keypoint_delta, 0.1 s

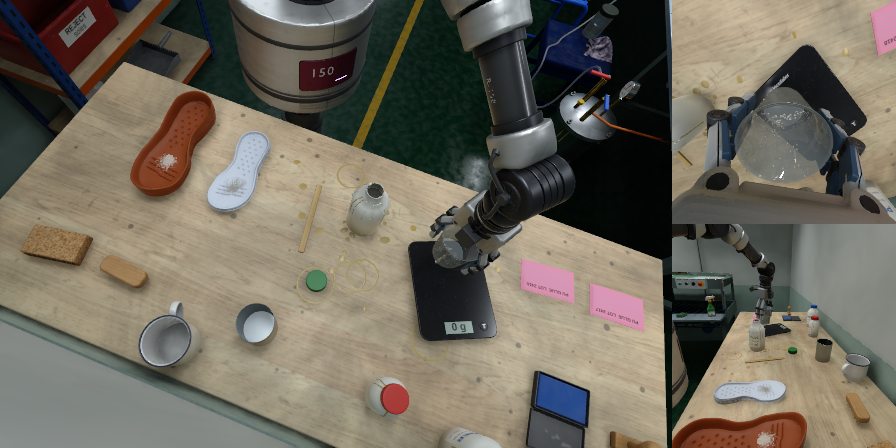R 299 622 230, 5 100 4, 60 0 -80, 81. Camera 1650, 9 92 39, 100 -9 0

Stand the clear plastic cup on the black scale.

R513535490492500489490499499
